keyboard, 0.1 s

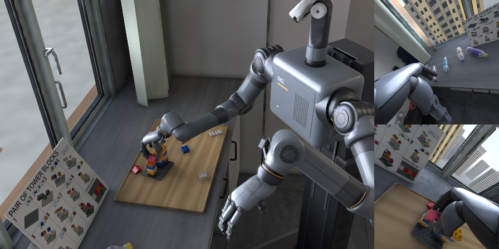R -222 1114 1364, -1 100 -1, -91 0 42, 25, tips 17 25 123, 25 67 124, 6 67 124, -13 42 57. L 89 817 733, 0 100 0, 91 0 42, 96, tips 17 13 122, 29 -106 123, 6 -107 125, -18 -107 121. Base. Camera 1240, -4 58 82, 100 7 0

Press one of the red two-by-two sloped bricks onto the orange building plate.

R> a3 f6 w3 e1 x15
